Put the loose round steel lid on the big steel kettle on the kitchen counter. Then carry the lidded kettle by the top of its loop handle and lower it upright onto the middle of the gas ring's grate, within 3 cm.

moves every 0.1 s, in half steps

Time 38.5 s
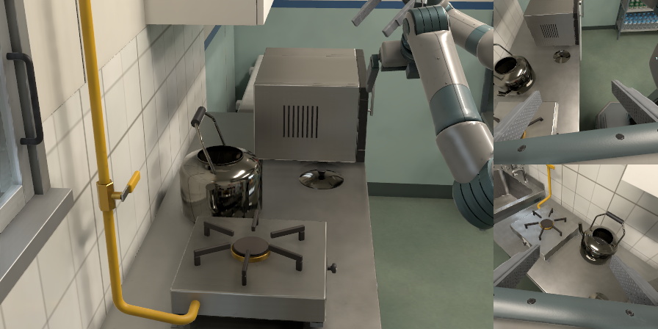C525 R579614723432563463452499588128e649624809 L581621617501566575600496502128e600631505

R503498500500500500460 L503498500
R500506503500500500460
R497516509500502500460
R489540520500506500472
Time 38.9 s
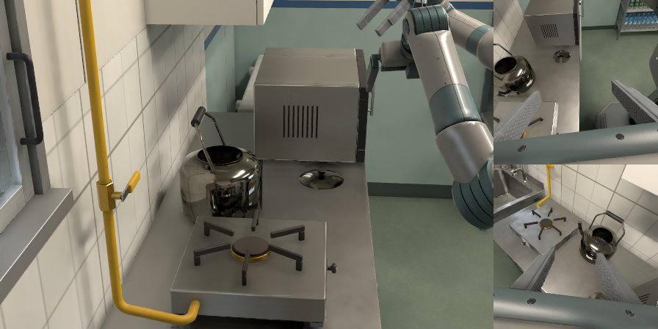C525 R579616724432563464452499588061e650625810 L581621617501566575600496502128e600631506

R479566533501510499500
R470594546500512497500
R461614554500514497500
R460628561500516497500
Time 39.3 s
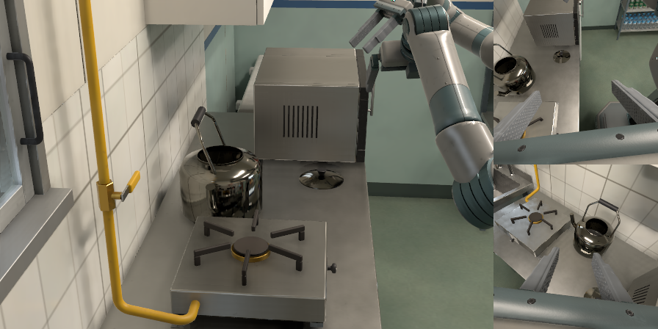C525 R573632732430565469459500591060e660630812 L581621617501566575600496502128e600631506

R461634563501518496500
R466636564501518496500
R470638560501518496500
R475640560501518499500
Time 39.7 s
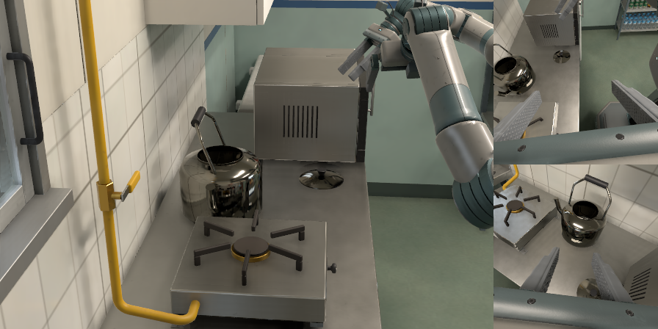C525 R566656742429567476468500595060e673633814 L581621617501566575600496502128e600631506

R480642558501518499500
R482642558501518496500
R482642558501518496500
R481642557501520496500
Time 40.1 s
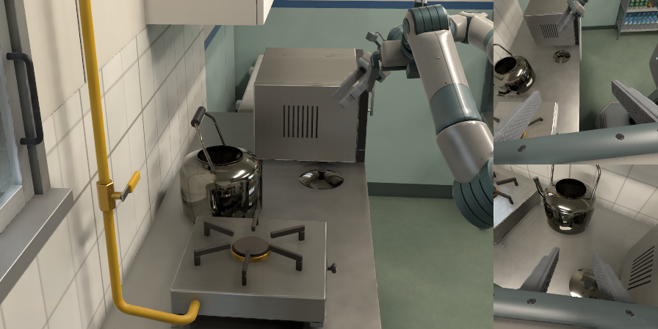C525 R563677751429568483477500597060e679634814 L581621617501566575600496502128e600631506

R482642555501520496500
R484642554501520496500
R484642554501518496500
R482644550501518499500e470550493
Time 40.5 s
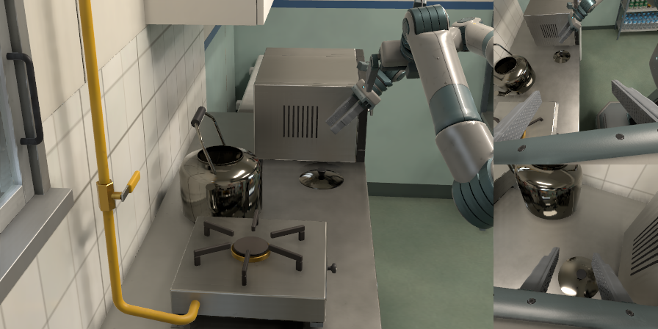C525 R559705762429570492489501599060e677640814 L581621617501566575600496502128e600631506

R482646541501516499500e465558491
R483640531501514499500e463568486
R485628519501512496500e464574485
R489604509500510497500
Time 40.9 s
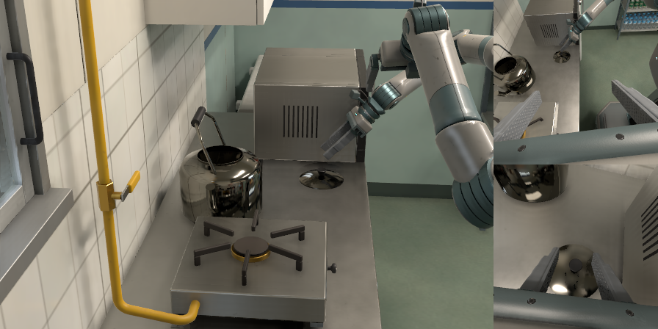C525 R556726767429571497496500600060e672651812 L581621618501566575600496502128e600631506

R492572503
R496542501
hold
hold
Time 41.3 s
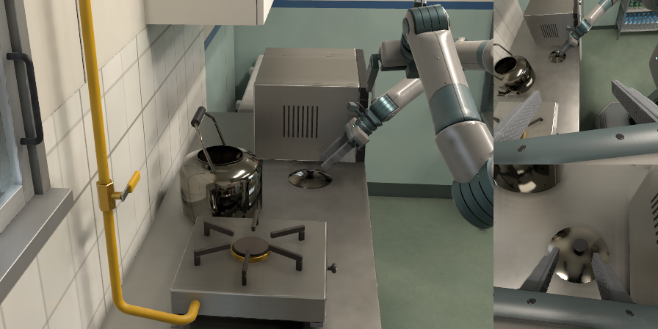C525 R555737768430571499499500600060e669657811 L581621617501566575600496502128e600631506

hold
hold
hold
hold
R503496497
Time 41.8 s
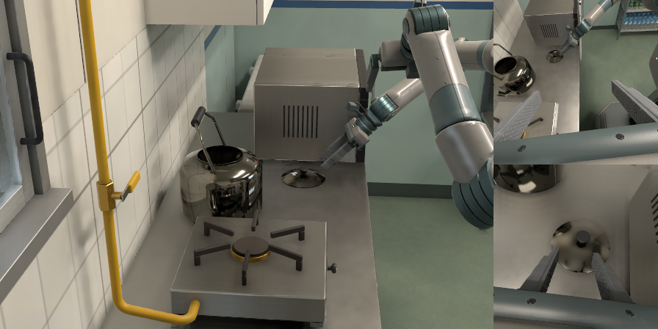C525 R554737768430571499499500600060e669657810 L581621617501566575600496502128e600631506

hold
hold
hold
R492494500500502500500
R477492503
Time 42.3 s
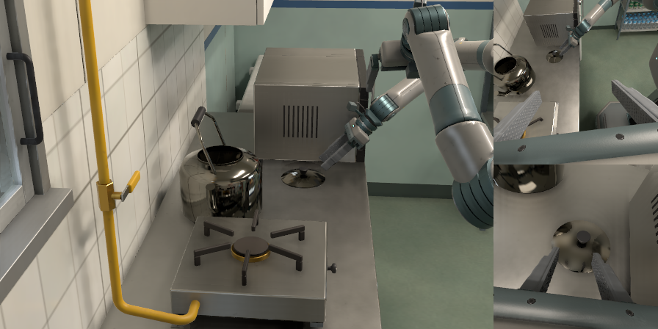C525 R555736768430571499499500600060e669657810 L581621617501566575600496502128e600631506

R451494511501508501500
R431500517501512501500
R427512515501514501500
R438522512501510501500
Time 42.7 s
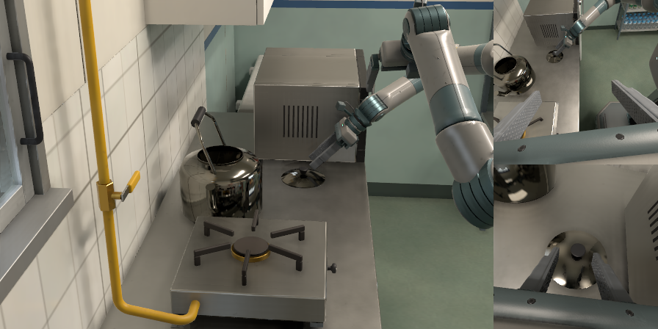C525 R544737770430571503505500600060e662663808 L581621617501566575600496502128e600631506

R459530508501506501500
R476532505e477524486
R489530500
R494524500
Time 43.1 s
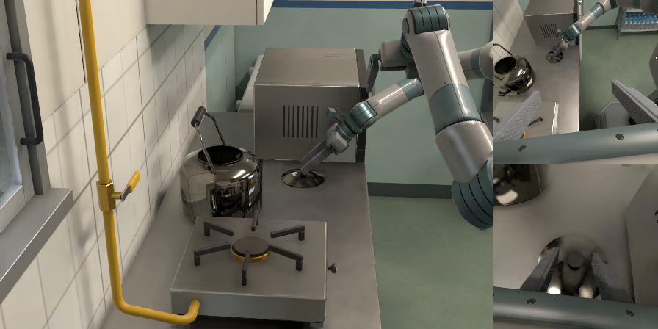C525 R538742771429570505508500600060e657668805 L581621617501566575600496502128e600631506

R499516499
R500506500500500500460
R500500500500500500460
R503498500500500500460
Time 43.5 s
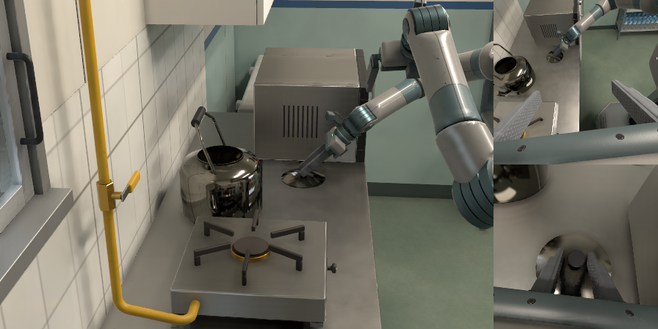C525 R538744771429571505508500600043e657669804 L581621617501566575600496502128e600631506

R503498500500500500470
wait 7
R503498500
hold
hold
R500486497
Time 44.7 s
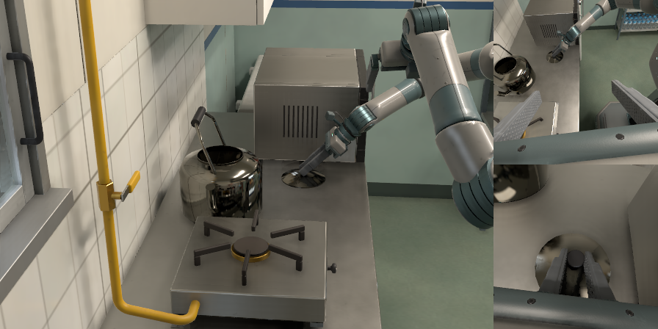C525 R538744771429571506507500600030e657669805 L581621617501566575600496502128e600631506

R497470492
R490440482499498501500
R483414469500496500500
R472390454500492500500
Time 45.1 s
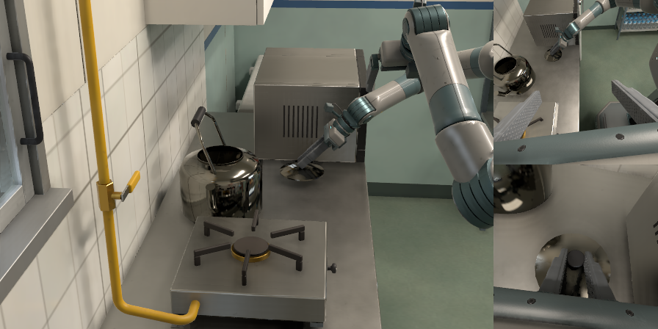C525 R536737769429571505507500600030e656667805 L581621618501566575600496502128e600631506

R464376440500486500500e456466499
R458372428499482501500e448464496
R455372423499482501500
R451378416500480500500
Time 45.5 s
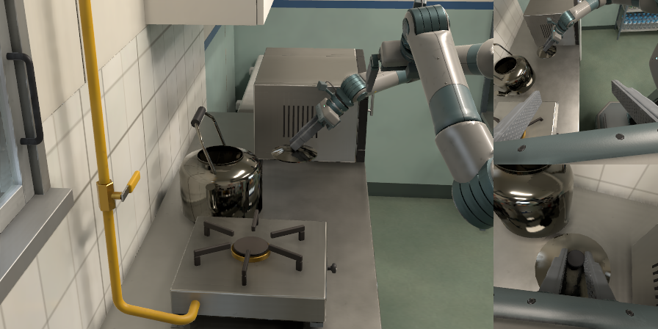C525 R528713756429570498497500600030e648661805 L581621617501566575600496502128e600631506

R445386410500480500500
R439398399500478500500
R433410391499476501500
R428426382500476503500e395492445
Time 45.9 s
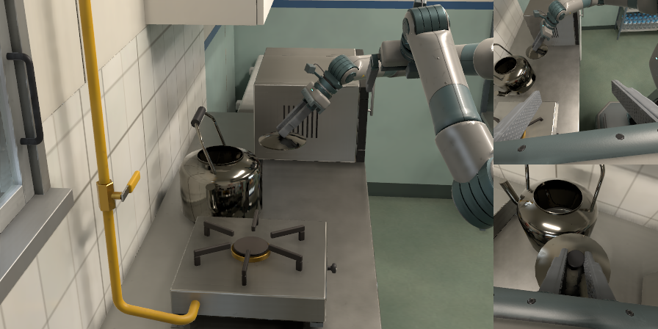C525 R517697739430571488484500599030e634659799 L581621617501566575600496502128e600631506

R426442378500476503500e392492436
R429458384501478501500
R438470395500480500500
R454480421500484500500
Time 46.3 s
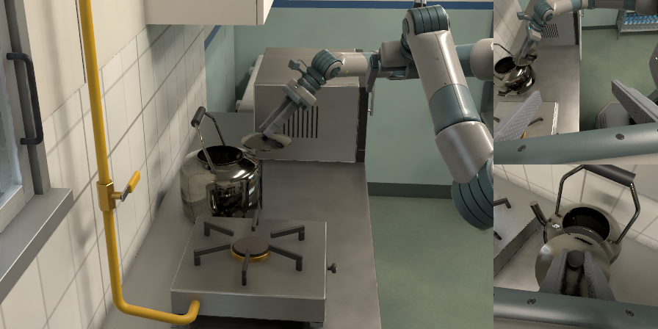C525 R505690720432571480471500596030e616657789 L581621617501566575600496502128e600631506

R470488448499490501500
R486492475
hold
hold
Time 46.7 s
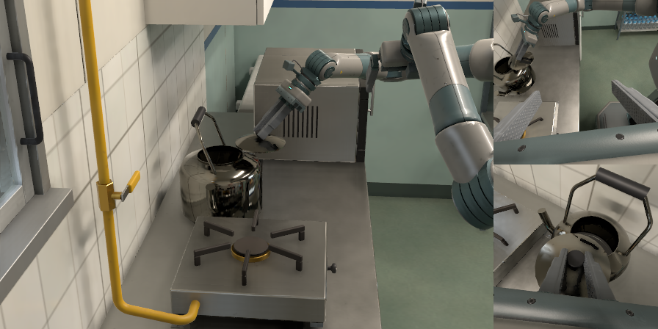C525 R502689715433570477468500595030e611658784 L581621617501566575600496502128e600631505

R503498500
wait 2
R490500502
R475502503
R446508506
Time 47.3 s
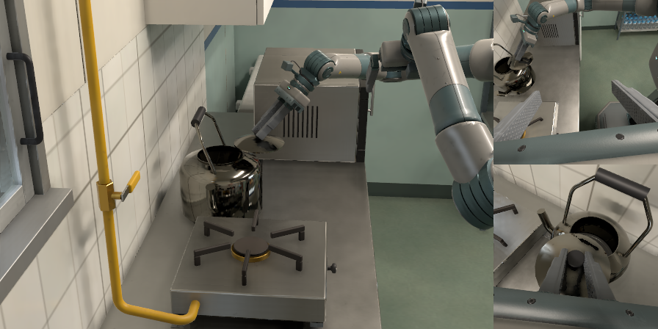C525 R500689715433570477468500595030e610658783 L581621617501566575600496502128e600631505

R422512508
R404516510
R397516511
R400516511501500501500
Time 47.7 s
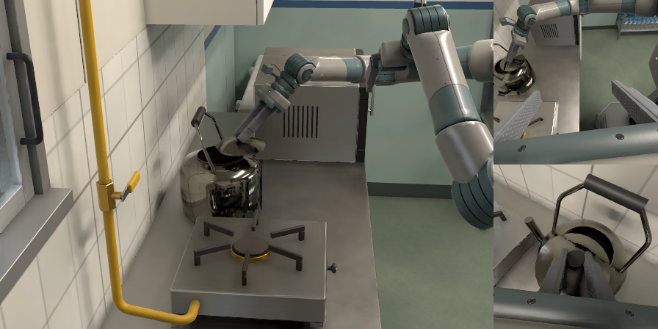C525 R487692716433571477468501595030e602658775 L581621617501566575600496502128e600631506

R411518511
R438524509
R466526506
R489522503
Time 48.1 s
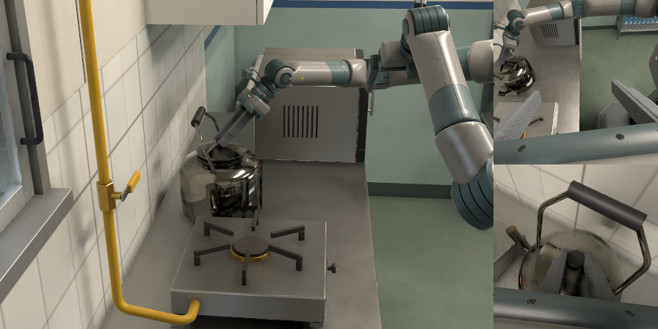C525 R473696717433571477467500595030e596658767 L581621617501566575600496502128e600631505

R499514501499500501528 L504498501
R501506501500500500500
hold
R503500500
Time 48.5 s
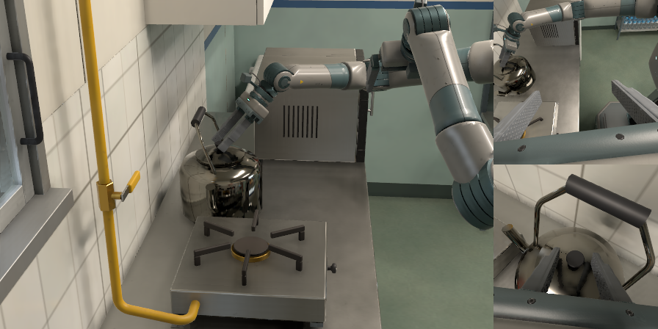C525 R472699718433570477468500595058e596659766 L581621617501566575600496502128e600631505

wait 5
R504498501
hold
hold
hold
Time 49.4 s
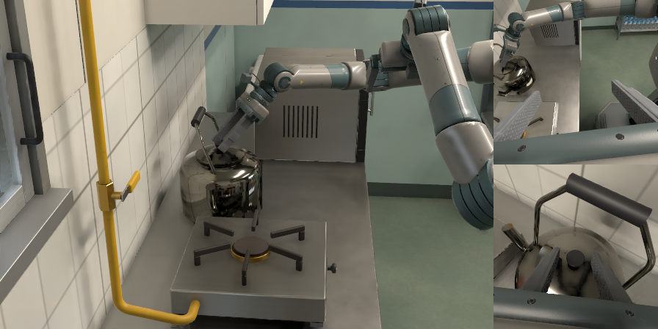C525 R472699718433570477468500595058e596659766 L581621617501566575600496502128e600631505

R510488504 L492504509500498500460
R520474508 L476514516501496499460
R533450515506496503500e515474531 L448530533503490497460
R540434519513488507500 L423544548504486499460
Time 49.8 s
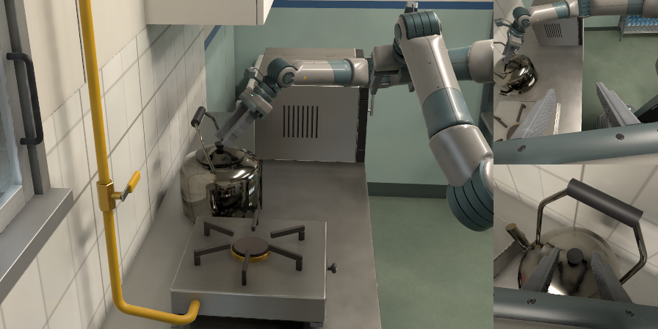C525 R474695719433570477467499594058e597658769 L577623619500566575600495504074e598632507

R527434524528474514500 L400556562506482497472
R509446523540460519500 L385564569506478497500
R490456519550452523500 L375570574507476496500
R482460519553450526500 L371572575507476496500
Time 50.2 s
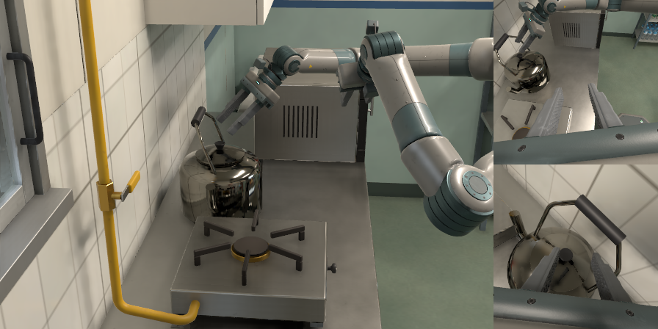C525 R477686723430568478451476584058e600652775 L559634630493564577599492515046e591639515

R478462517556450526500 L372572574507476496500
R473460519556448526500 L372572574506476497500
R471460519556448526500 L374570575506476497500
R466460517554448528500 L374572575506474497500e456536574
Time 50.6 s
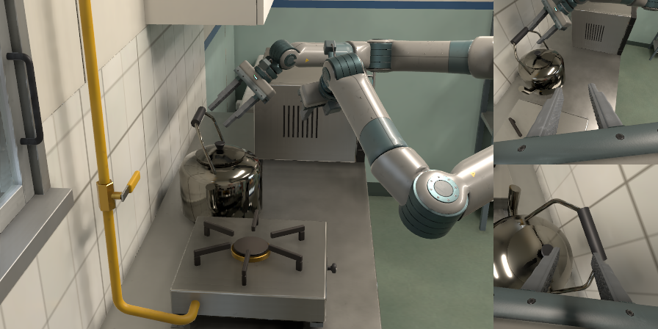C525 R471679726426563478435441548058e599647775 L534648645484561578595487529046e583647526

R465464516553450526500 L372570574507474496500
R463464515550454526500 L371572573507474496500
R470472510541464521500 L371572573507476496500
R479478510530474515500 L372572571507476498500
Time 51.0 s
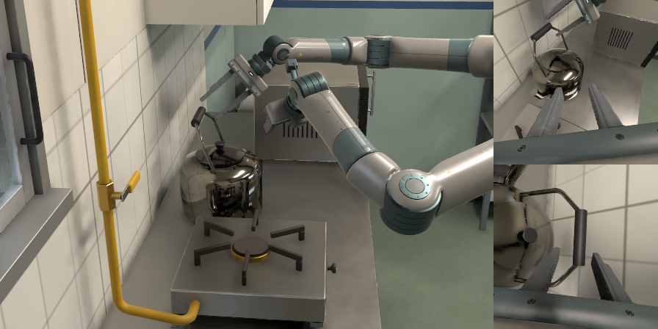C525 R465674728423559475437424512058e597643773 L511660657476559577590483541046e575653540

R490486504 L372570571507474498500
L374570572506474497500
L377572572506476497500
L384574574506476497500
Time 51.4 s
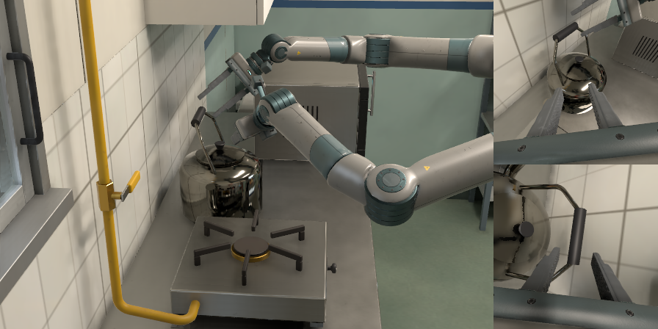C525 R464673729423559475438422506058e597642773 L492671668468557576584479551046e570658557

L396576572506478497500
L410578572504480499500
L427576569504484499500
L443574564503486500500
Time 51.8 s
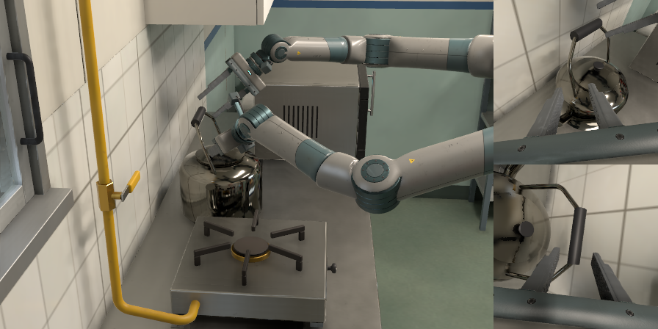C525 R464673729423559475438422507058e597642773 L476685681462556574577476559046e567661576

L460560553503490500500
L475544537501492501500
L488524519
hold
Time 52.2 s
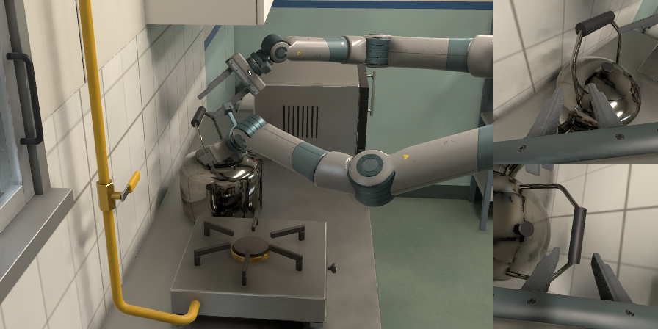C525 R464673729423559475438422507058e597642773 L470694689458555572575475562046e567663588

hold
hold
L504496499
hold
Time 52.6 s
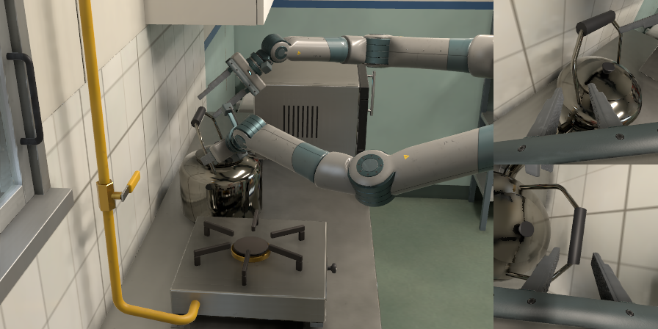C525 R464673729423559475438422507058e597642773 L470694689458555572574475562046e567664588

hold
hold
R503496494 L507494496
L507492496
R503496494
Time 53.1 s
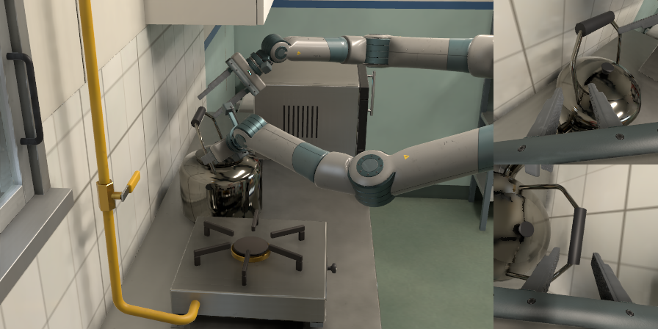C525 R464673729423559475438422507058e597642773 L470694689458555572574475562046e567664588

L504496496
hold
hold
R501498496
R493504493 L500500503
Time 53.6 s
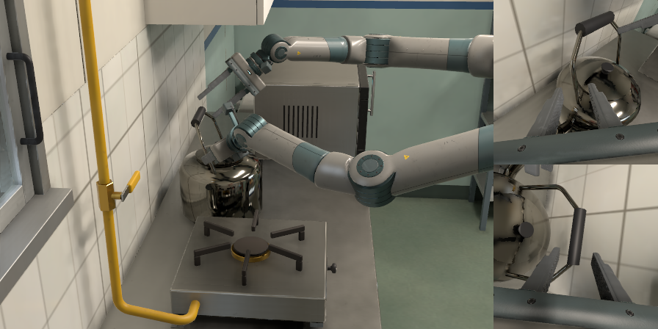C525 R463673729423559475438422507058e596642773 L470694689458555572574475562046e567664588

R483514489 L497506509
R470526485 L492514520
R460534484 L488522530
R462532485 L484524534
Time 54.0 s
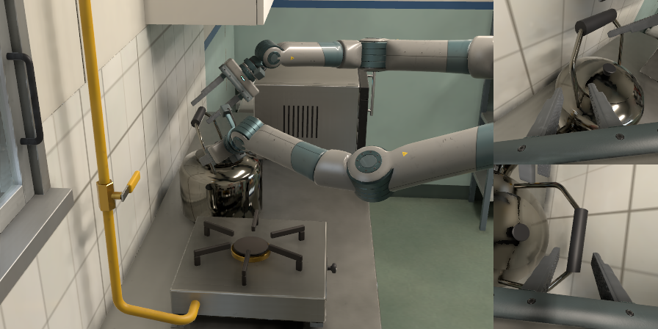C525 R458677727423559475438422507058e593644768 L468697693458555572574475562046e567663593

R469524486 L484524534
R483510492 L488518527
R494502494 L493512518
L500504508
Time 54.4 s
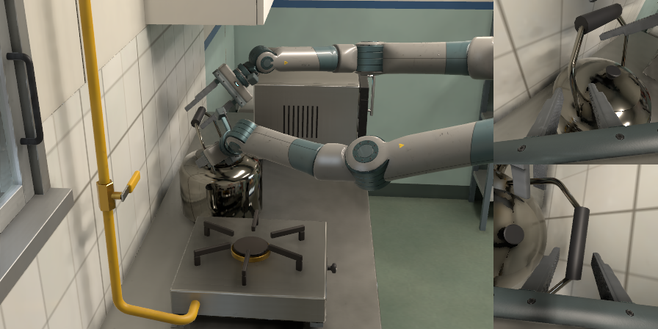C525 R454680726423559475438422507058e590645762 L465701698458555572575475562046e567661604

hold
hold
hold
R504496496500500500460 L506496497500500500460
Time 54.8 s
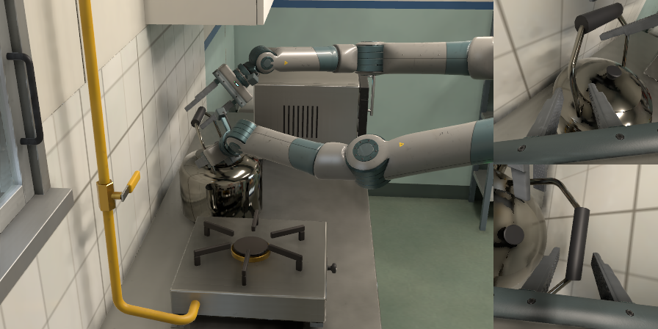C525 R454680726423559475438422507058e590645762 L465701698458555572574475562046e567661605

R504496499500500500460 L506496497500500500460
R504496499500500500460 L506496497500500500460
R504496499501500501475 L504496496500500500486
R504494499
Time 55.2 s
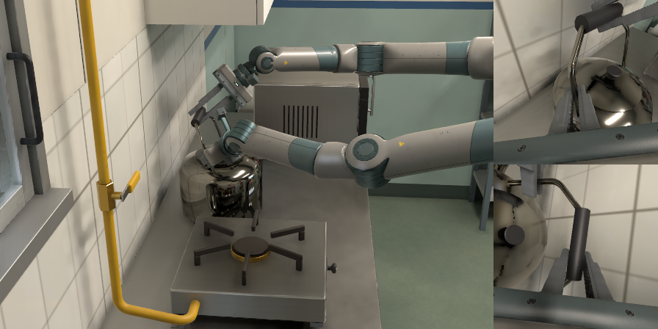C525 R454680726423559475438422506026e590645762 L465701698458555572574475562009e567661605

R504488499 L506490497
R503480497 L506480497
R503464497 L507466496
R504448499 L507450496
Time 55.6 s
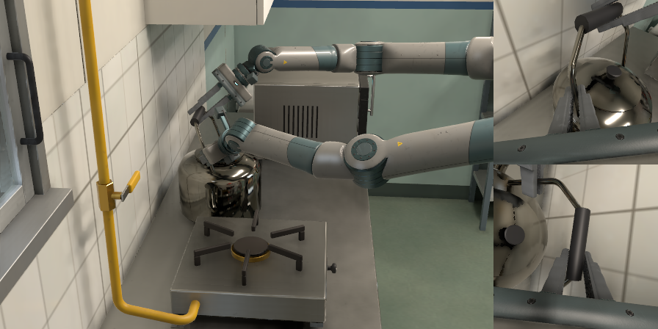C525 R453679726423559474438422506026e590644762 L464699698458555572575476562010e567660605

R507442496 L511446494
R511448494 L513452493503498497500
R511466494 L511468491504498496500
R508478497
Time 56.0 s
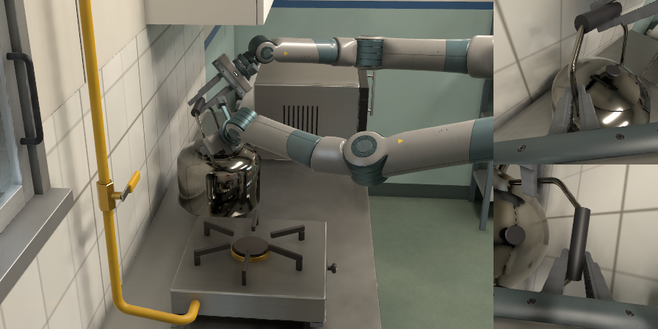C525 R454672726423559475438422506026e589641763 L465693698458555572575477562010e566658602

hold
hold
R507490498
hold
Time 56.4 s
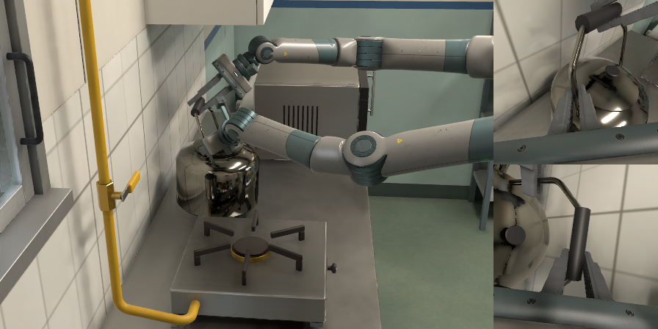C525 R454673726423559475438422506026e590641763 L464693698458555572575476562010e566658602

R511484494 L513488490
R518482490 L518486487
R531478483 L531480480
R546468472 L548472471
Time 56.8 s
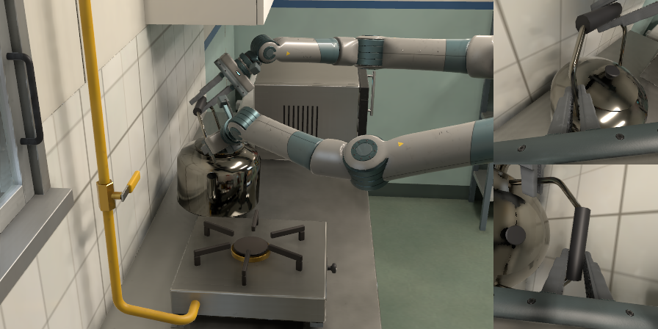C525 R456671724423559475438421506026e591640765 L466692697457555572575477562010e566659599

R566456461 L566458458
R586444449 L586448446
R600436441 L601440439
R608434435 L609438433
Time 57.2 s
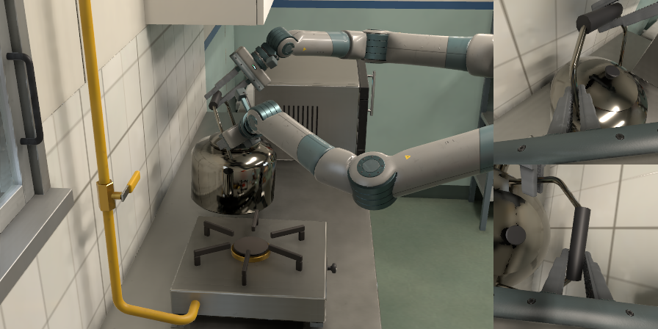C525 R467665717423559476438421506026e596638772 L478685690457555571574477563011e566661580

R611432435 L612436433
R611432432 L614438432
R611430432e516466521 L611436432
R609430431 L609436431
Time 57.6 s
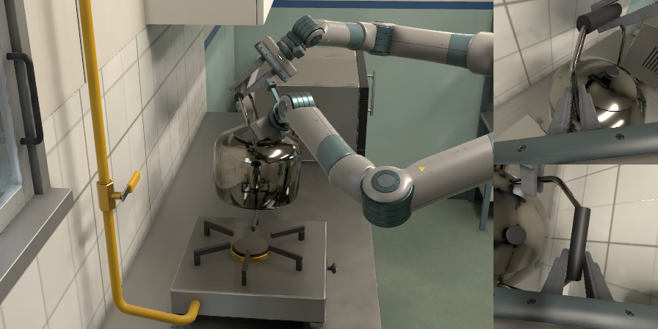C525 R485655706423559476438422506026e600633778 L496675678457555571574477563011e569660560

R595428422 L596434421
R574426407 L574430407
R539432391497500500500 L539438391
R505450377 L505456377
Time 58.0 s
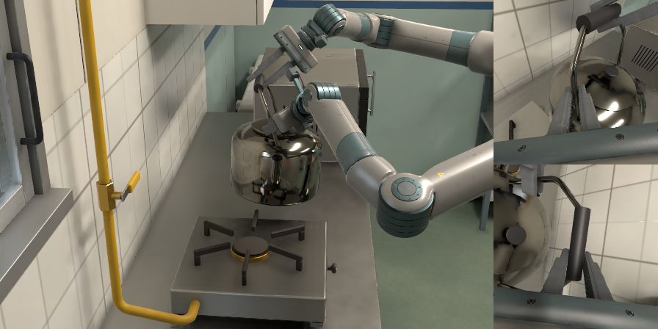C525 R498644689423559475438422506026e598627775 L509664661457555572574476562011e574657544

R478470370 L477476369
R463484369 L461488368
R459490370 L456494368
R459490373 L457494369
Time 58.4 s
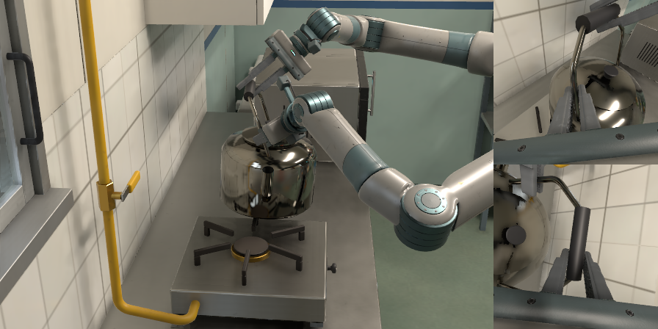C525 R492642669423559475438422506026e586624757 L503662642458554573575476562011e581656530

R461488373 L460494372
R461488373e453488373 L460494372
R460488378e460486372 L459494376
R462490385 L460496383
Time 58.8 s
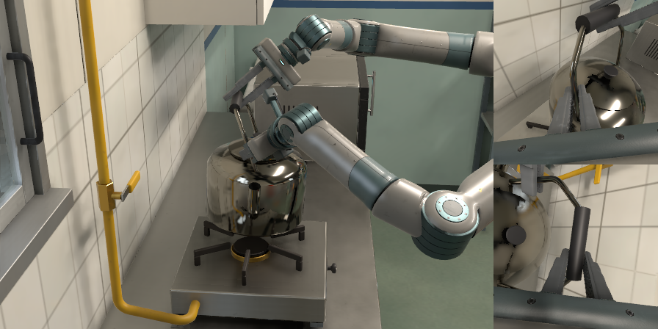C525 R483642645423559476438422506026e578622736 L494662617458554573575476561011e588654521

R468498404 L466504403
R478508428 L476514427
R489516456 L487522456
R498518482 L497524480
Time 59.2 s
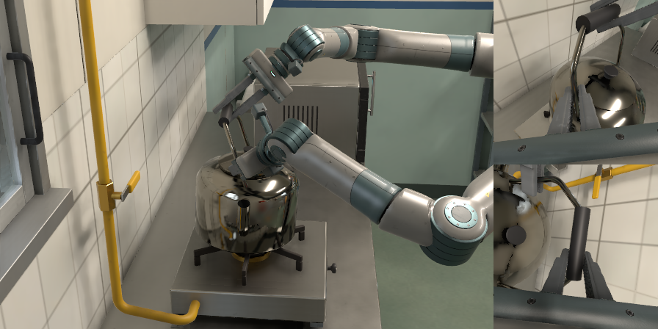C525 R479645632423559476438422505026e575622721 L490665604458554573575476562011e591655518

R503516497 L503520494
R506512503 L506516500
R507512504 L506514500
hold
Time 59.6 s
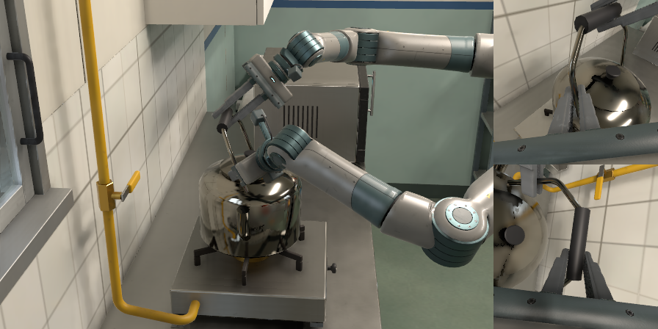C525 R478648632423559475438421506026e574624720 L489668604458554573575475562010e591656518

L506504500
R506500503
hold
hold
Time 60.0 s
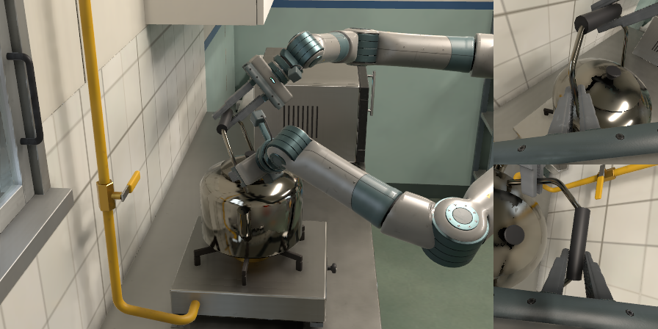C525 R479648632423559475438422506026e574625720 L489669604458554573574475562010e591657518

R506492503 L504494501
hold
hold
hold
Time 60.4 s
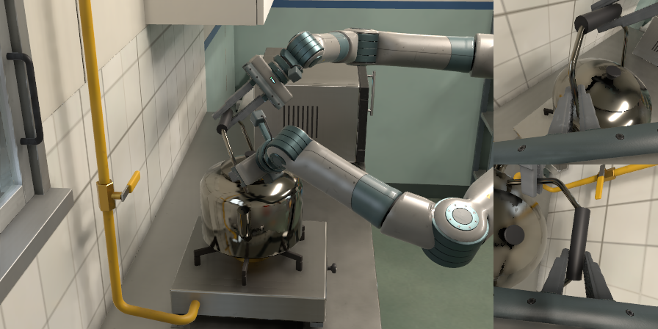C525 R479648632423559475438422506026e574625720 L489669604458554573574475562010e591657518

hold
hold
hold
hold
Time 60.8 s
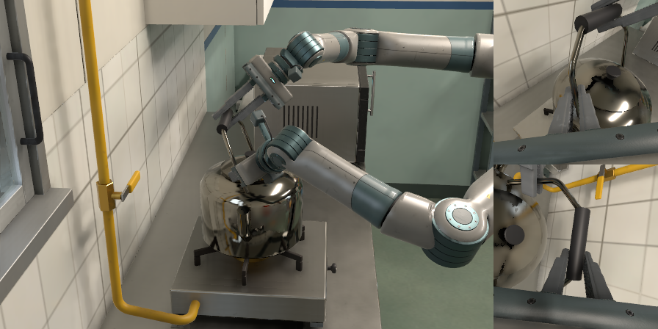C525 R479648632423559475438422506026e574625720 L489669604458554573574475562010e591657518

R506496503500500500532 L506496503500500500536
hold
hold
hold
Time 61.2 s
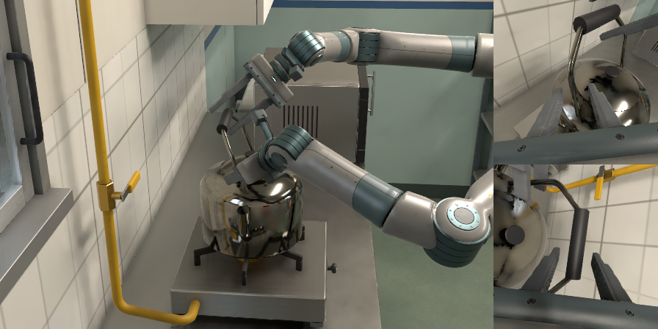C525 R479647631423559475438422506058e574624720 L490668604458554573574475562046e591657518

L501500501
R507498504 L506498494
R518490507 L513490484
R540474514 L524476467
